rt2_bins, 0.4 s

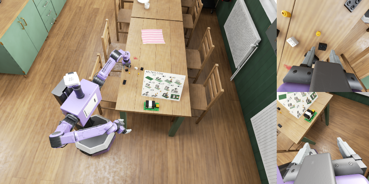R 506 -71 1091, 31 57 -76, 88 -48 0, 94. L 136 697 805, 0 0 -100, -77 -63 0, 51. Base. Camera 772 -557 2431, -19 51 -84, 91 40 4

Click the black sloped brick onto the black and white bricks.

0 128 128 128 128 128 128 0 129 129 113 128 128 126 129 128 128 128
